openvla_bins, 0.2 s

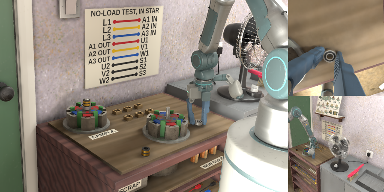R 227 97 1470, 2 94 35, 99 -6 11, 31. Camera 604, 6 -94 -34

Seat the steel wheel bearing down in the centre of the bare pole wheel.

119 105 113 128 126 127 0
